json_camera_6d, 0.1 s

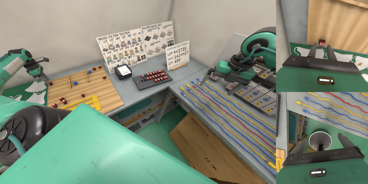R 375 -20 442, 0 63 78, 87 38 -31, 110. L -716 -91 723, 1 64 77, 52 66 -55, 35. Base. Head 29 51. Camera 563, 0 -63 -78
{"right": {"position": [0.375, -0.020, 0.442], "rotation": [0.492, -0.676, 0.549, 0.871, 0.382, -0.310], "gripper": 0.110}, "left": {"position": [-0.716, -0.091, 0.723], "rotation": [0.853, -0.405, 0.328, 0.522, 0.656, -0.546], "gripper": 0.035}, "base": [0.000, 0.000, 0.000], "head": [0.515, 0.888]}

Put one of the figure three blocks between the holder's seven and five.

{"right": {"position": [0.375, -0.020, 0.442], "rotation": [0.492, -0.677, 0.548, 0.871, 0.383, -0.309], "gripper": 0.110}, "left": {"position": [-0.715, -0.090, 0.725], "rotation": [0.853, -0.405, 0.329, 0.522, 0.658, -0.543], "gripper": 0.035}, "base": [0.000, 0.000, 0.000], "head": [0.514, 0.888]}
